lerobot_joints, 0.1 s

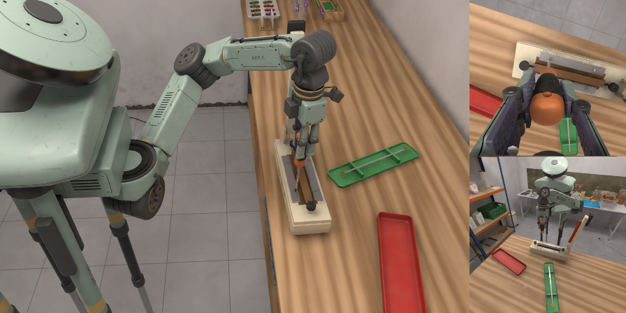R joints -68 113 59 102 -121 -112 117, 623 71 245, 0 0 -100, -28 96 0, 31. Torso joints 602. Base. Camera 443 -657 889, 2 73 -68, 100 -4 -1
{"j1.pos": -67.7, "j2.pos": 112.9, "j3.pos": 59.4, "j4.pos": 101.9, "j5.pos": -121.2, "j6.pos": -112.2, "j7.pos": 116.9, "grip.pos": 26, "t1.pos": 602.4, "forward.pos": 0.0, "left.pos": 0.0, "turn_left.pos": 0.0}

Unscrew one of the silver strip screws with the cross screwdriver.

{"j1.pos": -68.3, "j2.pos": 112.3, "j3.pos": 59.3, "j4.pos": 102.2, "j5.pos": -120.8, "j6.pos": -112.3, "j7.pos": 117.3, "grip.pos": 18, "t1.pos": 602.4, "forward.pos": 0.1, "left.pos": 0.2, "turn_left.pos": 0.0}
